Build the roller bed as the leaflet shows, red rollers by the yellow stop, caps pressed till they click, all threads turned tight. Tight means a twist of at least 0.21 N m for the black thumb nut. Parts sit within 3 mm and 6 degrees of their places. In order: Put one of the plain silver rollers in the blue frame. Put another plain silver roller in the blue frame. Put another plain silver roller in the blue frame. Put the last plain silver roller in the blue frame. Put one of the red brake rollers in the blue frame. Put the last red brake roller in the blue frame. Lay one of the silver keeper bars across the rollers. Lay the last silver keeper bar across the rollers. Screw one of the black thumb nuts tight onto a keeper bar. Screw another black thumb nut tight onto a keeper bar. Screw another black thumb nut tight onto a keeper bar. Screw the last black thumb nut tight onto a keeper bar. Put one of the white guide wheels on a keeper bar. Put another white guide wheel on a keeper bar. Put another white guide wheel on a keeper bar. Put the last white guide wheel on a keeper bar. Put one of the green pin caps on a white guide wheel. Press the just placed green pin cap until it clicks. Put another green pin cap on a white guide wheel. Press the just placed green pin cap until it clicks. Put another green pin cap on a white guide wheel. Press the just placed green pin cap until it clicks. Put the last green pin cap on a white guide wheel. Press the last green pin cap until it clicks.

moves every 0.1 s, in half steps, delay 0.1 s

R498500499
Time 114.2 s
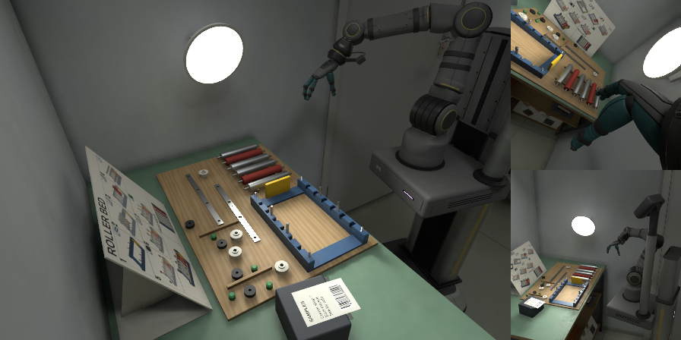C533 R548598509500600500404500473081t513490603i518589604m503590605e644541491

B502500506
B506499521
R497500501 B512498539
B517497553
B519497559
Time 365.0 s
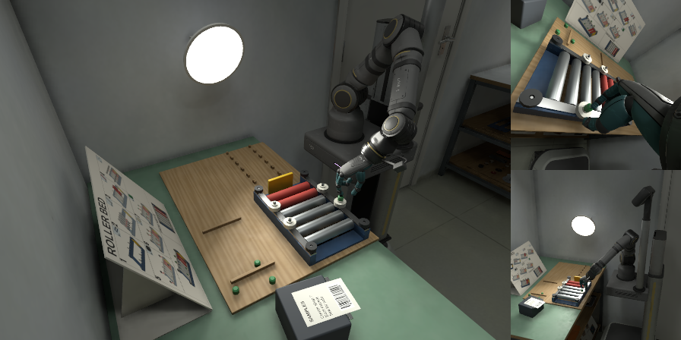C533 R556637424500600500400500503011t513522604i513556605m506536562e599547490

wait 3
R498488506
R493468515
R476456541i500501500
R459456571500502500500
R446472598500502500500
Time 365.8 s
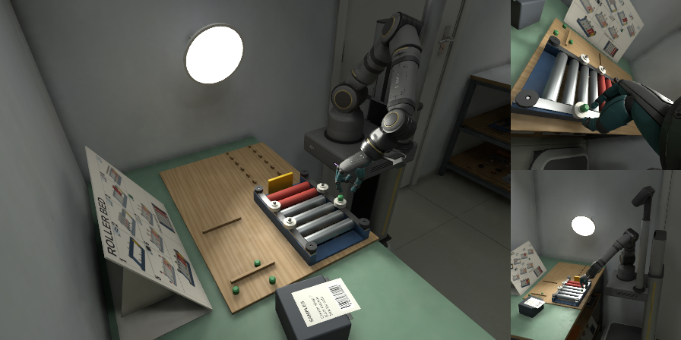C533 R555633426500600500400500502012t513522604i513557605m506536563e597545493

R439488613
R437500619e321464601
R435506620503500499500i500499500e291490610
R435506620
R436500611
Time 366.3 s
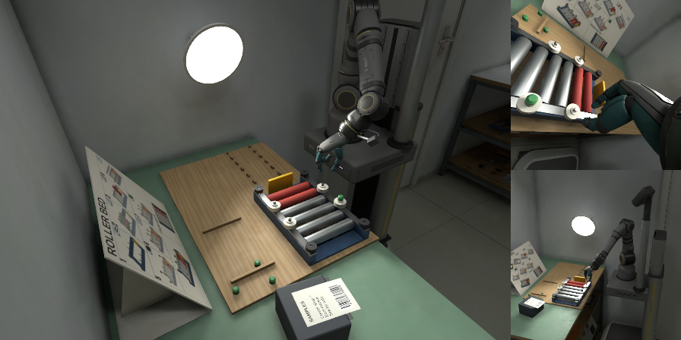C533 R545630445500600500400500503012t513522604i513557605m506536563e570536512

R453496579499500502500
hold
hold
hold
hold
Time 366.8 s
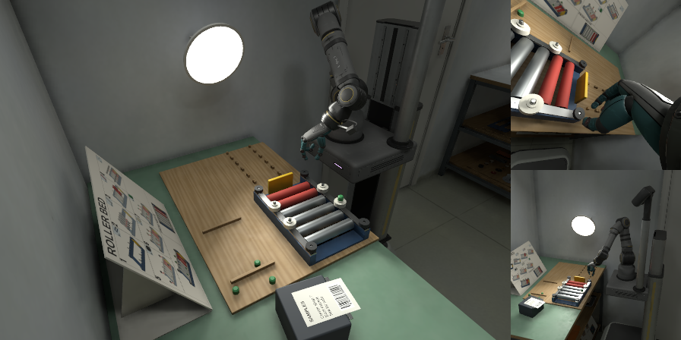C533 R535630462500600500400500503011t513522604i513556605m506536563e550541530

hold
B500503500
B500511500
B500523500
B500536500
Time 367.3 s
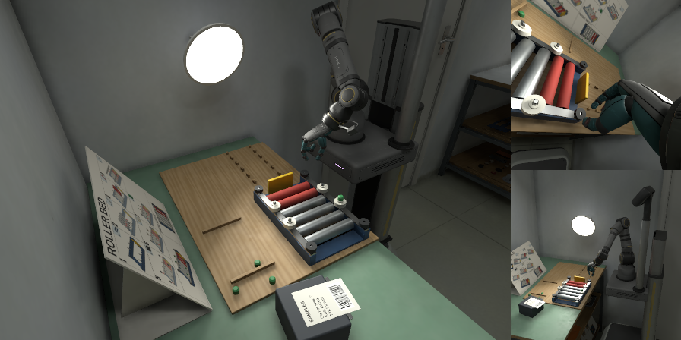C533 R536630460500600500400500503011t513522604i513556605m506536563e551541528

B501548500
B501557500
B501563500
B500567500
R499500502 B500569500
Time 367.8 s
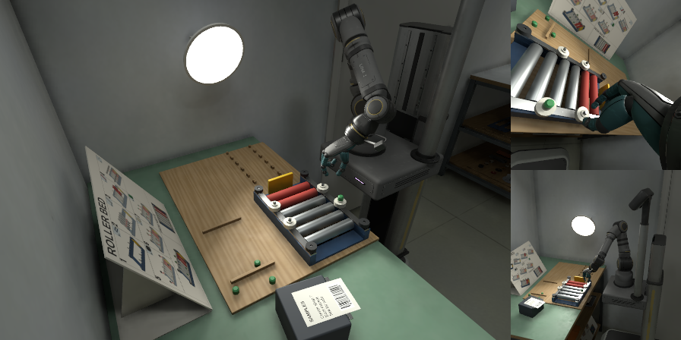C533 R549630436500600500400500503011t513522604i513556605m506536563e563541506

B501568500
B501565500
B501559500
B500550500
B500539501
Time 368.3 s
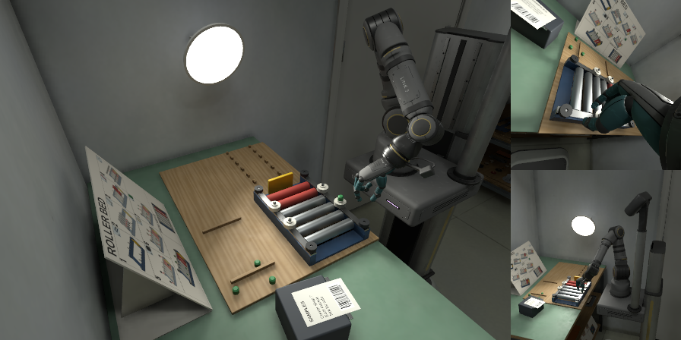C533 R565630407500600500400500503011t513522604i513556605m506536563e579541477

B500528500
B500515500
hold
hold
hold
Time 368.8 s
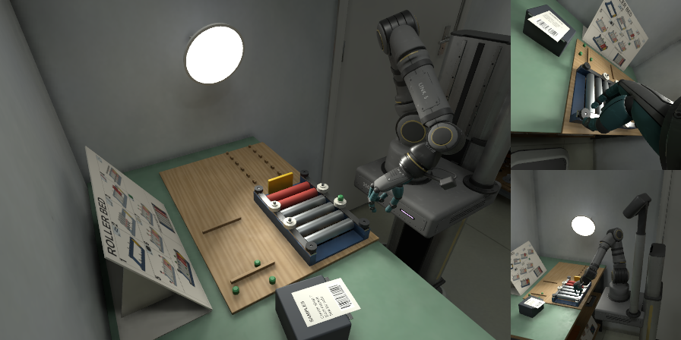C533 R569630399500600500400500503011t513522604i513556605m506536563e584541466

hold
R510498478500504500500
R521496456500508500500
R535496427500512500500
R544494409500514500500t500498500i500502500
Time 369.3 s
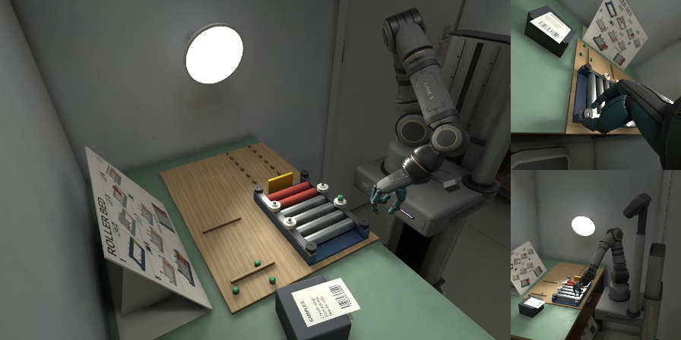C533 R571630395500600500400500506011t513522604i513556605m506536563e587540463

R538490394500516500500
R525486380497518501500e702522371
R488490390497508501500
R437498421498490499500
R389504462498474499500
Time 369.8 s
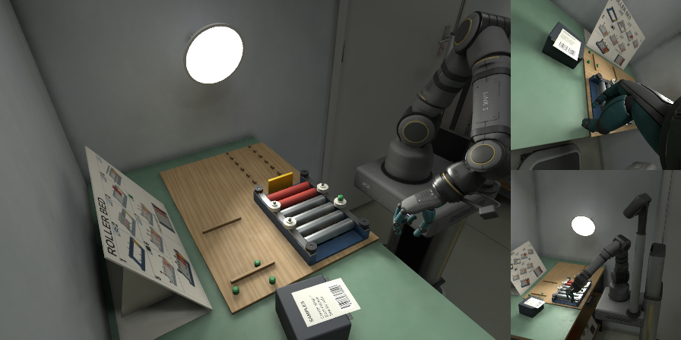C533 R576628374499600501401499515014t513520604i513558605m506536563e620539439

R361504494498466499500
R350502510498466499500
R348504518500466500500
R346502522499466502500
R344502523499466502500
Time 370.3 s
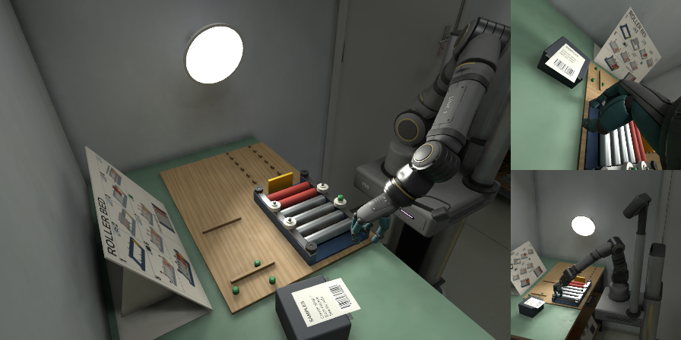C533 R553629372501600501400501496014t513520604i513558605m506536563e617541431

R343502525499468502500
R344502523497468501500
R344502523497468501500
R344502523497468501500
R346508524499466502500
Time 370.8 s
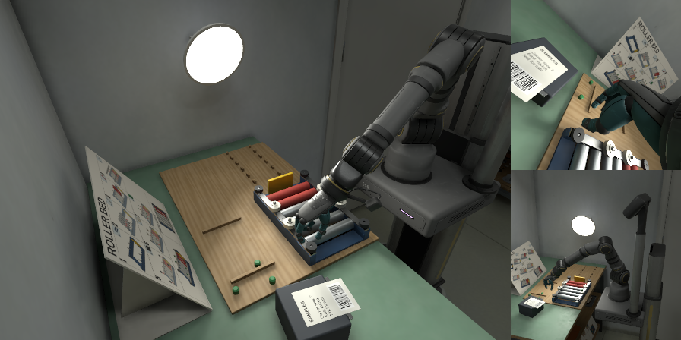C533 R523630375500600501403501474014t513520604i513558605m506536563e601543426

R351520525499464502500
R372546522497468501500
R403578518
R439596513497490501500
R470592507
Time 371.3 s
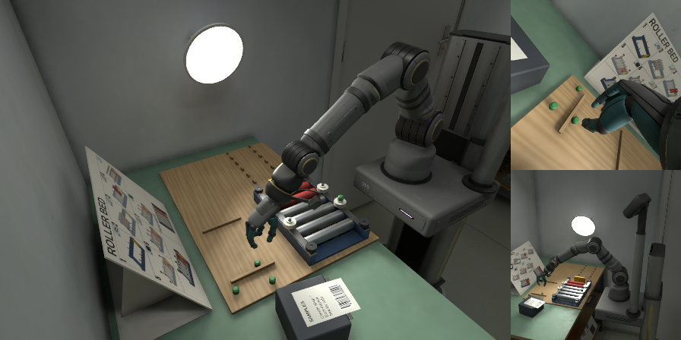C533 R494639379500600501412501453014t513520604i513558605m506536563e576551428

R488570504
hold
hold
hold
hold
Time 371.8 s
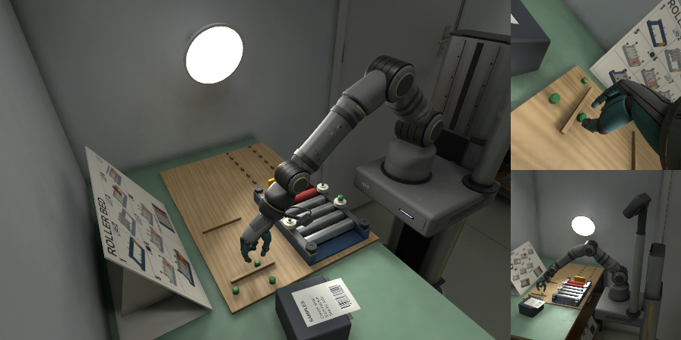C533 R491650380500600500412500453014t513520604i513558605m506536563e569558427

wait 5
R502512501
R501524503
R501534503
R501532503t500502500i500498500
R501524503t500505500i500496500
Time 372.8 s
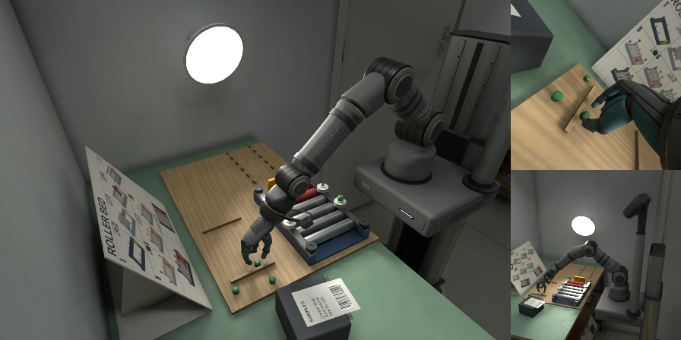C533 R492652380500600500412500453014t513520604i513558605m506536563e568559426

hold
R499504502t500504500i500496500
Rt500503500i500496500
Rt500503500i500496500
Rt500503500i500496500
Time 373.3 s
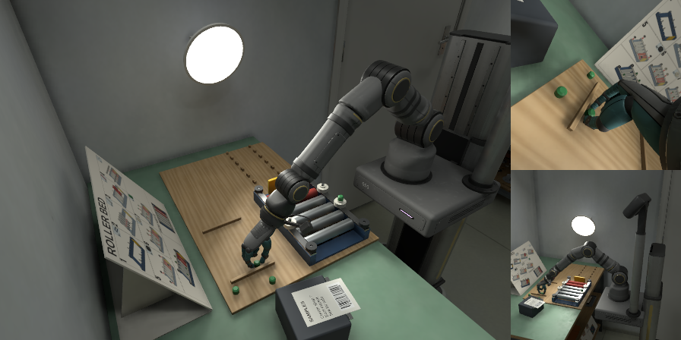C533 R492656380500600500412500453007t513526604i513553605m506536563e567560426

Rt500502499i500498499
Rt500507498i501493498m500500498
R501488506t501512496i502489496m500500497
R502468511t501512496i502488496
R509450534t501513496i502488496m500500497
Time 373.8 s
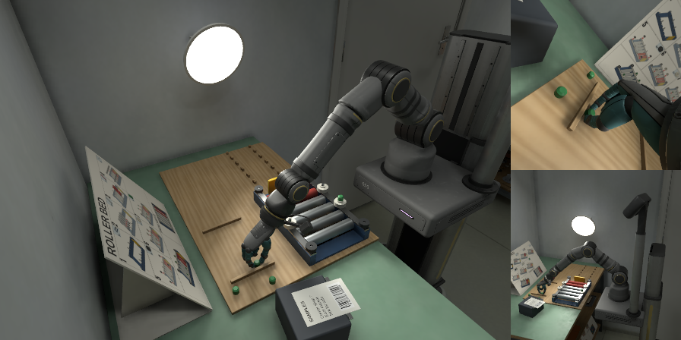C533 R492655380500600500412500453004t513527604i513551605m506536561e567560426

R518440564m500500497
R527438594
R532438609m500500497
R534440617
R534440620
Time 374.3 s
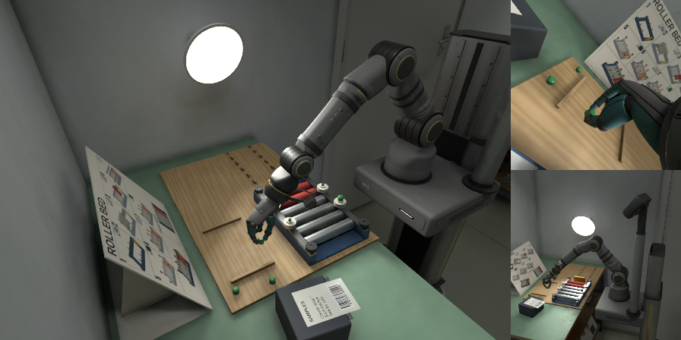C533 R495645393499600500412499453003t513528604i513551605m506536557e572550436

R536444621t501512496m500500498
R536450618
R531472603
R522502576m500501499
R514520545
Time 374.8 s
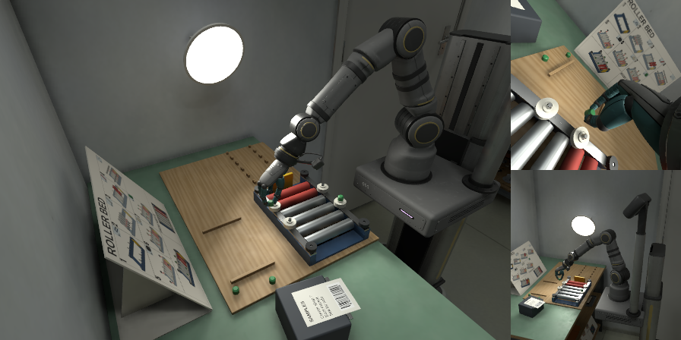C533 R502634416499600500412499453003t513528604i513551605m506536554e583541454

R506522520
hold
R501504503501500498500
hold
hold
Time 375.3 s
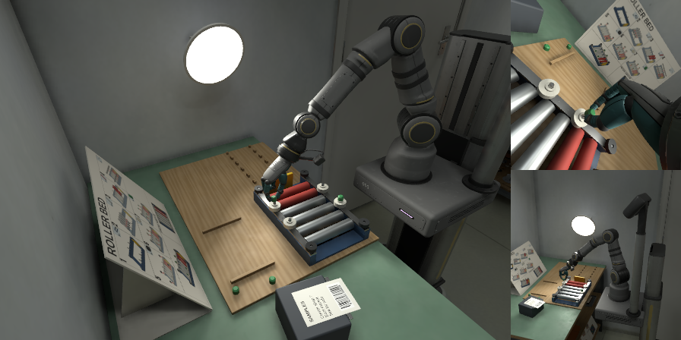C533 R504637421500600500412500453004t513528604i513551605m506537553e583541457

hold
hold
R499502502
R501506503
R502510501
R502512501
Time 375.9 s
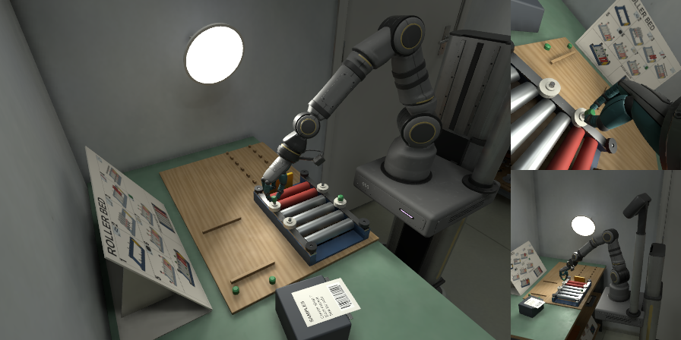C533 R504637421500600500412500453004t513528604i513551605m506537553e583541457

R500514500
R500512500
hold
R500504500
hold
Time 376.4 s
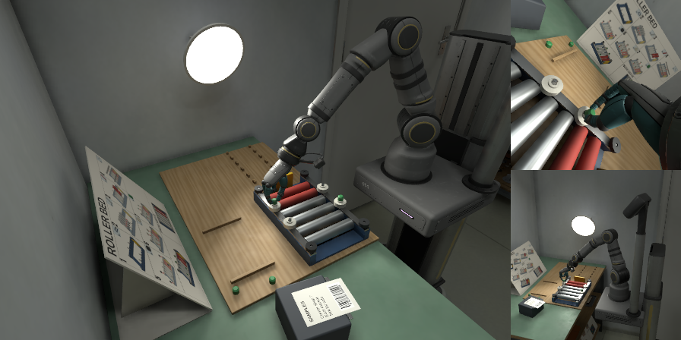C533 R504640422500600500412501453004t513528604i513551605m506537553e582542457

hold
Rt502509497i502491497m500500499
Rt501503499i501497499m500500499
Rt500499500i500501500m500500501
R499498502t500499500i499501500m500500501
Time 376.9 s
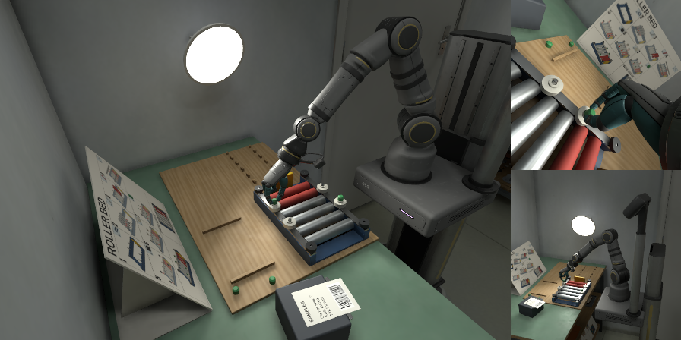C533 R504640422500600500412500453005t513527604i514552605m506537553e582542457

R499486502t500498500i499502500
R499474502t500498500i500502500
R504470505t500498500i500502500
R513474509t500498500i500502500m500500501
R519486515m500499504
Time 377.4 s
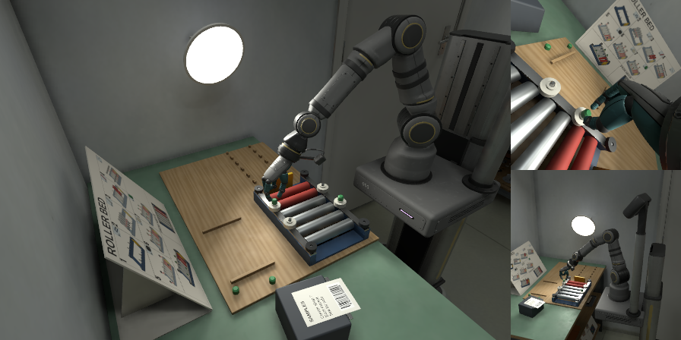C533 R505636422500600501412500453009t512524604i513555605m506537554e584541457

R521496516t500498500i500501500m499500505
R516502513i500501500m499500505
Rm500500502
Rm500500502
Rm500500502
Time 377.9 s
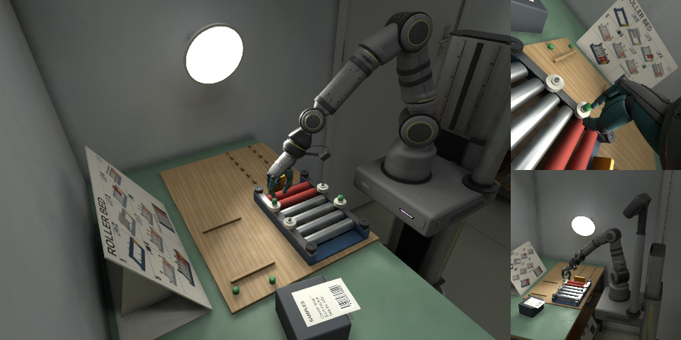C533 R508635424500600500412500453012t512522604i513557605m505537559e587539458

hold
Rm500500502
R498502499
hold
R498506499
R500508500
R500510500
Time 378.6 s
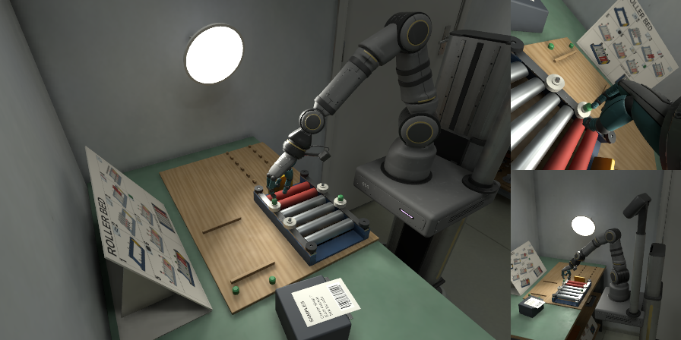C533 R508636424500600500412500453012t512522604i513557605m505537562e587540458

R500510500
R500510500
R500512500
hold
Ri499501501
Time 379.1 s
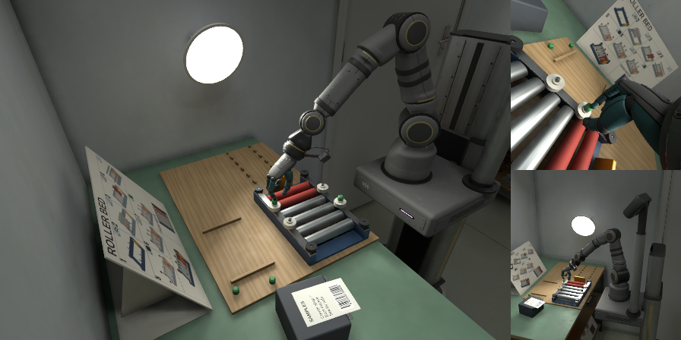C533 R508637424499600500412500453011t512522604i513556605m505537562e586540459

Ri499502501
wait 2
R500486500i500503501
R497464493t501498501i500505501
R483456463t500498501i500505501
R467464429i500501499
R454492399i500499499
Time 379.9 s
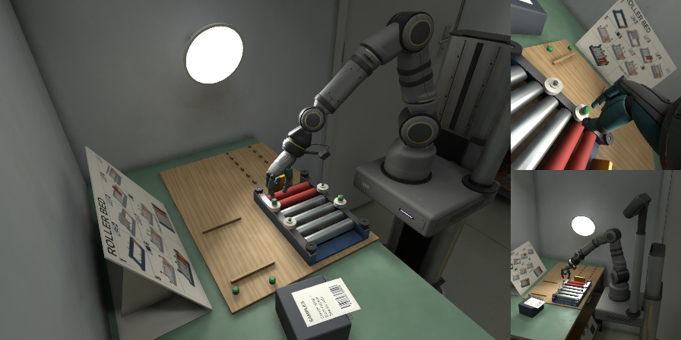C533 R507634423500600500412500453014t513521604i513559606m505537562e588539457

R446516382
R443530375
R442536372
R442540372499500502500
R442540372
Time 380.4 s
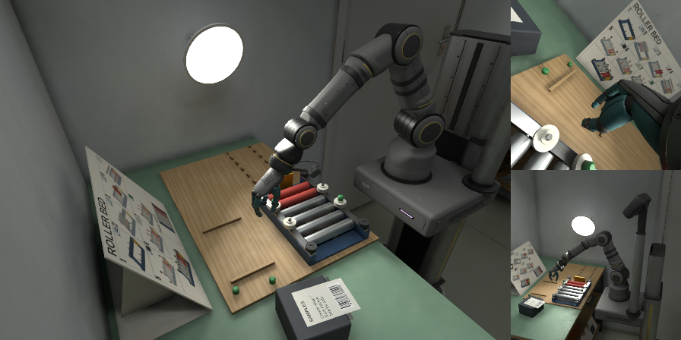C533 R497635401501600501412501452015t512520605i513558605m505537562e577545445

R442540372
R442540372
R443542375
R446542382
R456542402
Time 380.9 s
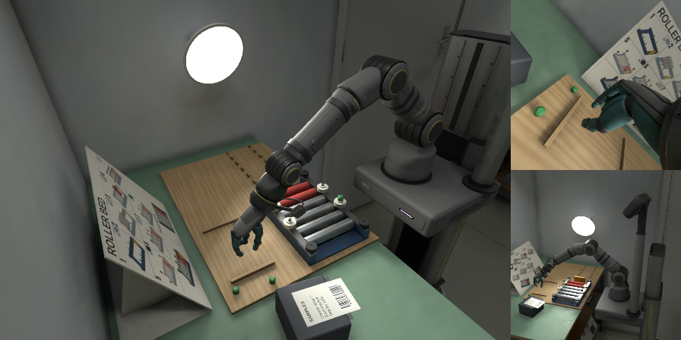C533 R486643375501600501412501453015t512520605i513558605m505537562e566560428

R468540427
R481530459
hold
hold
hold
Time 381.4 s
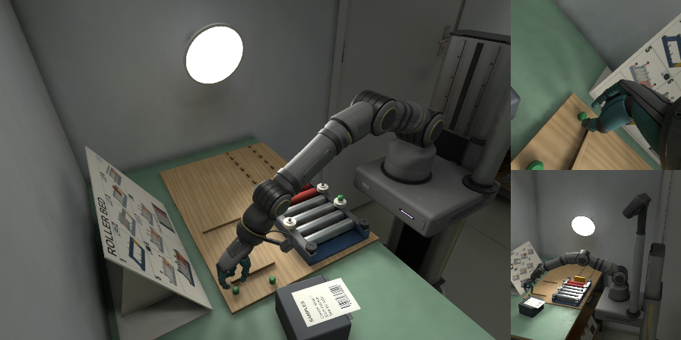C533 R479650361501600500412501452015t512520605i513558605m505537562e561575419

hold
hold
R499510502
R501522503
R501532503
R501532503t500505499i500498500
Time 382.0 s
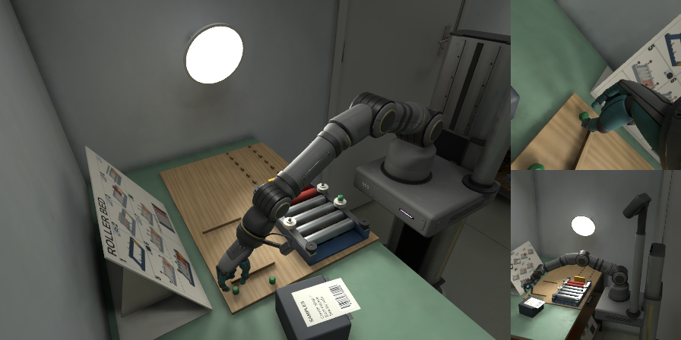C533 R479651361500600500412500452015t512520605i513558605m505537562e560576419

R501524503t500507499i500496500
Rt500506500i500496500
R500504500t500504500i500496500
Rt500503500i500496500
Rt500504500i500496500
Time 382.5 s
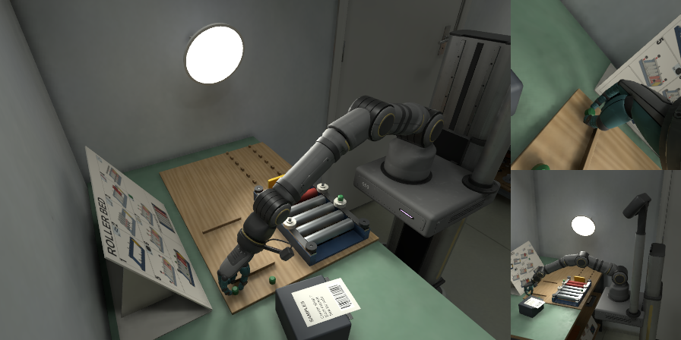C533 R479655361500600500412500452006t513527605i513554605m505537562e560578418

Rt500501500i500499500
Rt501506498i501495498m500500499
Rt501511496i502490496m500500497
R501488503t501513495i502487495
R503464507i502488496m500500497
R515442521500498500500t501512496m500500497
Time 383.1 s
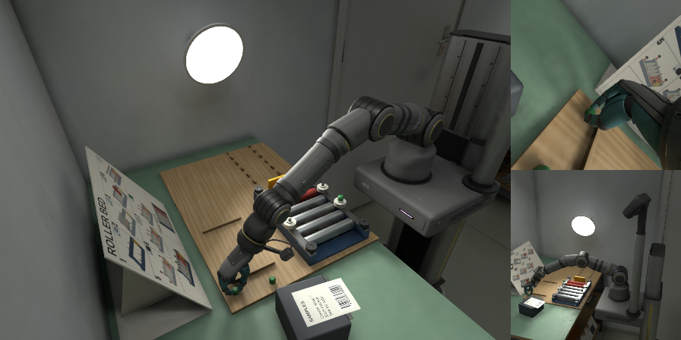C533 R479655361500600500412500452003t513529604i513552605m505537560e560578418

R536430544500494500500
R555430569500492500500m500500497
R570440591500490500500
R580448601500488500500
R584456606501488498500m500500498
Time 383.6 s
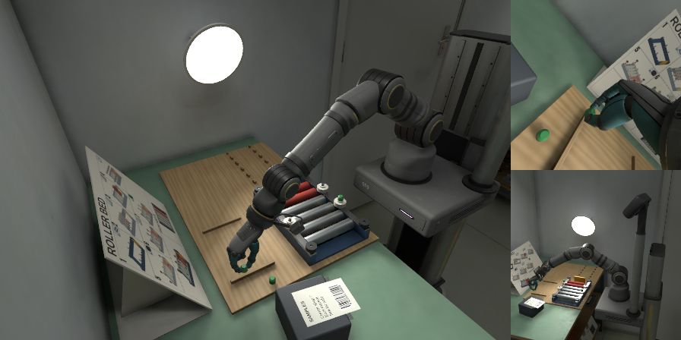C533 R486643370500600500414499449003t513529604i513552605m506537556e565562426

R588458607501488498500
R588458607501488498500
R586464606501488498500m500501498
R585472605501486498500
R572492592501488498500
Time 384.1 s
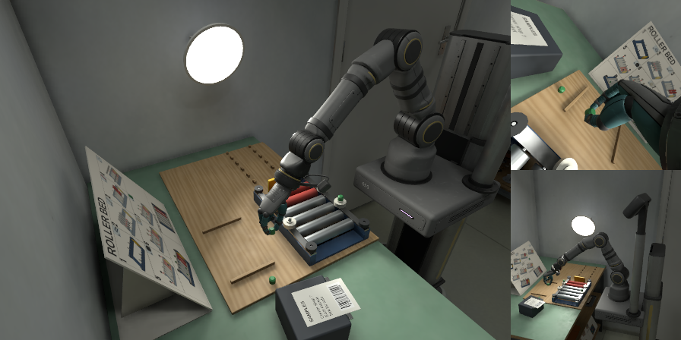C533 R503635391499600499418499443003t513529604i513552605m506537553e578545444

R552516567501490498500
R529528540
hold
R505512508
hold
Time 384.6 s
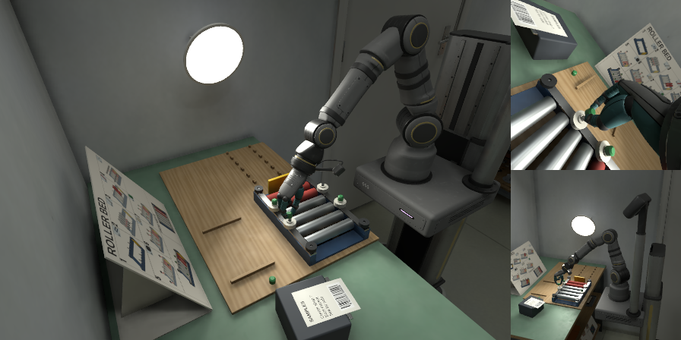C533 R513636403500600500422499438004t513529604i513552605m506538552e584541454

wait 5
R497500501
hold
hold
hold
hold
R501502503t502512496
R501506506
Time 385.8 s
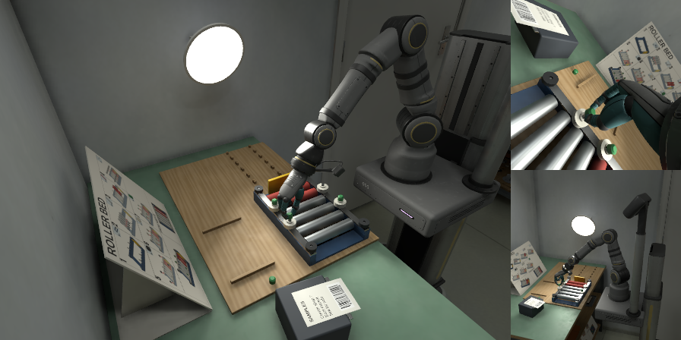C533 R514637403500600500422500438004t513529604i513552605m506538552e584541454

R501510506
R501512503
R500514500
R500512500
R500510500
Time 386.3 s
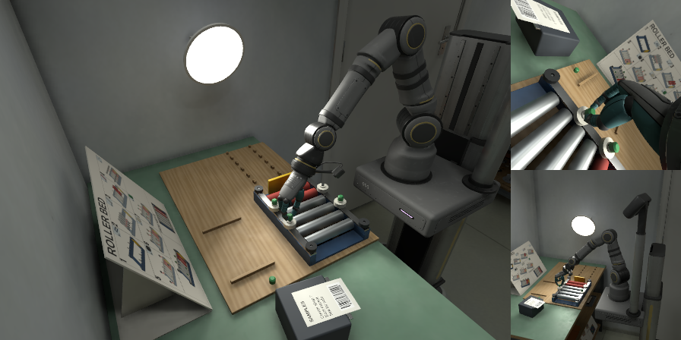C533 R514639404500600500422500438004t513529604i513552605m506538552e583541455

hold
hold
Rt502511497i501489497
Rt501505499i501495499
Rt500499500i501500500
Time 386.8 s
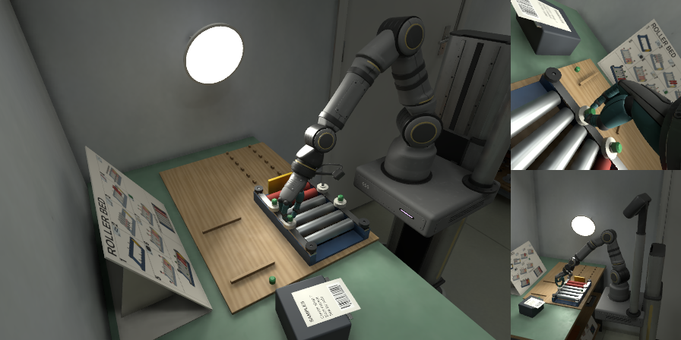C533 R514640404500600500422500438004t513529604i513552605m506538552e582541455

R499498502i501501500
R499486502t500498500i500502500
R499474502t500498500i500502500
R504468505
R510472511t500497500m500500502
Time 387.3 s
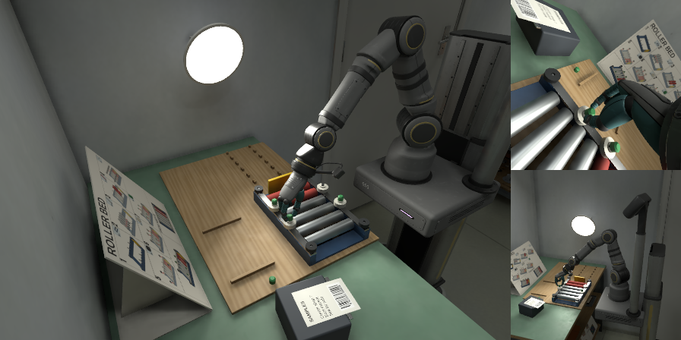C533 R514639404500600500422500438008t513526604i514555605m506538552e583541455

R515486517i499501500m500499505
R516498520t500497500
Ri499501500m500500505
Rm500500502
Rm500500502
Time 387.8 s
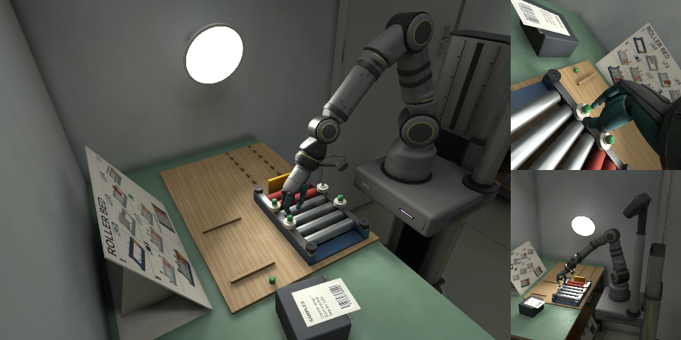C533 R516636407500600500422500438011t513523604i513556605m506537557e587539457

R502500501m500500502
hold
Rm500500502
hold
R497500501m500500502
R497502501
R497506501
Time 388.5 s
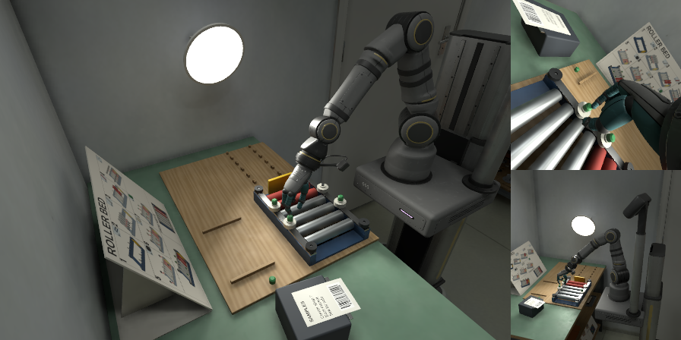C533 R517636407500600500422500438012t513522604i513556605m506537561e588539457

R500508500
R500510500
R500510500
R500510500
R500512500
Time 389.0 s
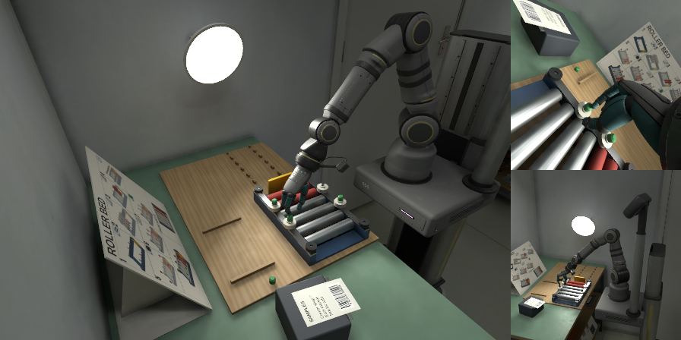C533 R517637407500600500422499438012t513522604i513556605m506537562e587540457

Ri500501501
hold
R502510501i500503501
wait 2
R501486498i500504501
R498466492502496497500t500498500i500506501
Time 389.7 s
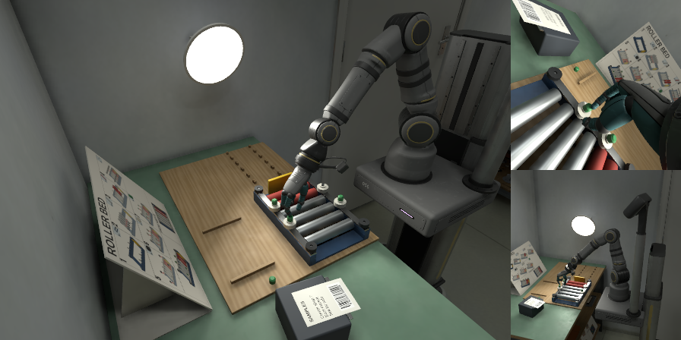C533 R516637407499600499422499438011t513522604i513555605m506537562e586540457

R487462465501486498500i500506501
R475474436501474498500i500501500
R460506407500464500500i500498499
R453534389500458500500
R449552379500456500500i500499500
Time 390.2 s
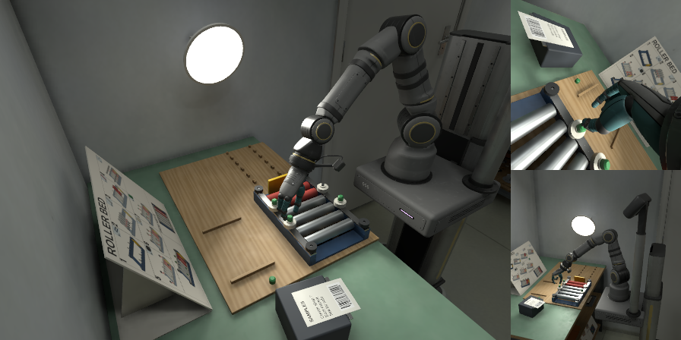C533 R512633397500600500431500428015t513520604i513559605m506537562e583541455

R451560378500456500500
R452562383499454502500
R455560392499456502500
R464556415499464502500
R474548438499476502500
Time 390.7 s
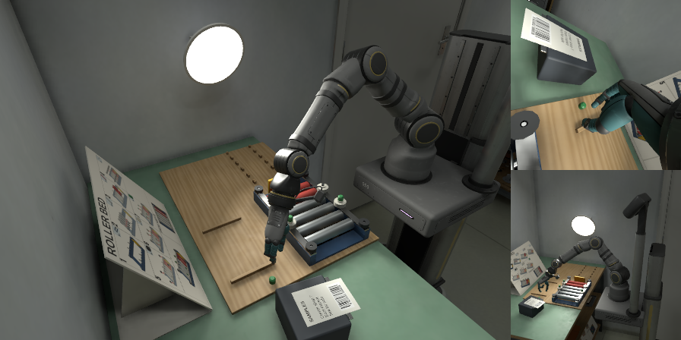C533 R503644374501600501456501410015t513520604i513559606m506537562e561557448

R485532464
R492516483497494501500
hold
hold
hold
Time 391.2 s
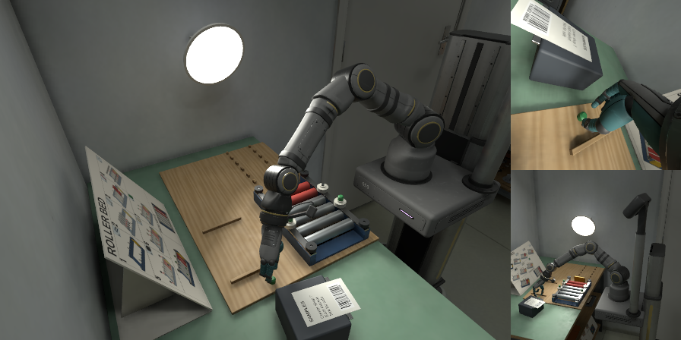C533 R501650368500600500464501407015t513520604i513559606m506537562e555566444

R499512502
R499524502
R501534503
R499532502t500502500i500496500
R502524501t500504500i500494500
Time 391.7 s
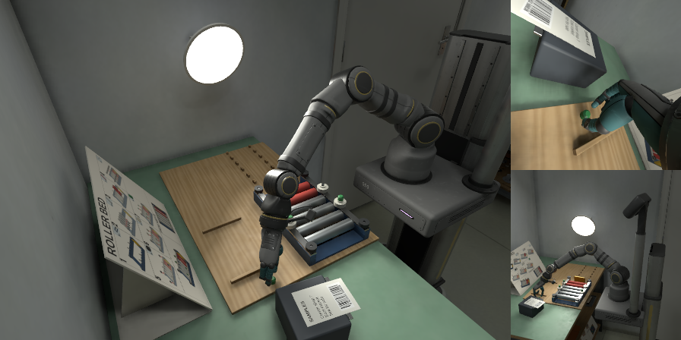C533 R500653368500600500464500407015t513520604i513558606m506537562e554568444

Ri500494500
R500504500t500504500i500494500
Rt500503500i501494500
Rt500503500i501493499
Rt500501500i501493499
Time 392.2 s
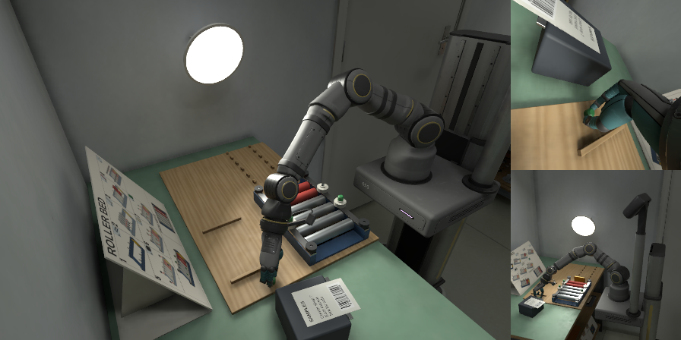C533 R500655368500600500464500407007t513525604i513552606m506537562e553569443

Rt500504499i501493498
Rt501510497i502489496m500500497
R501488503t501514495i502485494
R501466506
R508436517500496500500t501514496m500500497
